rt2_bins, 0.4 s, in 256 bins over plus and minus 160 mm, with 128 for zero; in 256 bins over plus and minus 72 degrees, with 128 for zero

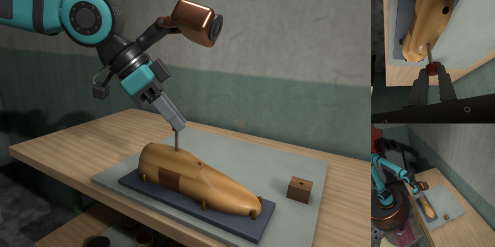R 712 -143 999, 61 -14 -78, 22 98 -1, 16. Base. Camera 616 -585 1156, 23 92 -33, 97 -23 3

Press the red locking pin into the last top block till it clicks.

0 128 128 114 128 128 128 255 128 128 128
